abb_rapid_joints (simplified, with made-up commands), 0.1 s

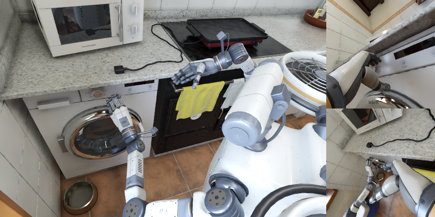R joints 100 95 -42 137 -66 77 -67, 313 -175 906, 28 83 -48, 81 -47 -33, 96, tips 15 -12 123, 21 106 124, 4 106 125, -13 107 122, -28 104 102. L joints 50 18 -73 84 98 36 -36, 569 -107 713, 71 -66 -24, -34 -3 -94, 77, tips 15 -1 124, 21 -92 125, 4 -92 125, -12 -93 122, -28 -94 107. Torso joints 246. Camera 182 427 1357, 22 -67 -71, -90 -41 11
T_ROB_R: MoveAbsJ [99.7,94.9,-42.1,136.8,-66.4,77.5,-66.8], v10, fine, tool0;
T_ROB_R: g_MoveTo 96.0;
T_ROB_R: Set_thumb [14.9,-12.1,123.1];
T_ROB_R: Set_index [21.1,105.7,124.2];
T_ROB_R: Set_middle [3.9,106.3,125.3];
T_ROB_R: Set_ring [-12.6,106.7,121.6];
T_ROB_R: Set_little [-28.2,104.4,102.2];
T_ROB_L: MoveAbsJ [49.8,17.7,-73.3,83.6,98.5,36.0,-35.8], v10, fine, tool0;
T_ROB_L: g_MoveTo 76.8;
T_ROB_L: Set_thumb [15.4,-0.6,124.3];
T_ROB_L: Set_index [20.9,-92.5,125.2];
T_ROB_L: Set_middle [3.8,-92.4,125.2];
T_ROB_L: Set_ring [-12.4,-92.5,121.8];
T_ROB_L: Set_little [-28.1,-94.2,107.4];
Set_torso [245.5];

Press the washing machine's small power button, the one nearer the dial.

T_ROB_R: MoveAbsJ [99.7,94.8,-42.0,136.8,-66.4,77.6,-66.8], v10, fine, tool0;
T_ROB_L: MoveAbsJ [49.2,15.7,-75.1,89.6,114.7,36.7,-57.4], v300, fine, tool0;
T_ROB_L: Set_thumb [15.6,0.0,124.2];
T_ROB_L: Set_index [21.1,-92.7,125.5];
T_ROB_L: Set_middle [3.8,-92.3,125.5];
T_ROB_L: Set_ring [-12.4,-92.7,121.8];
T_ROB_L: Set_little [-28.1,-93.8,107.8];
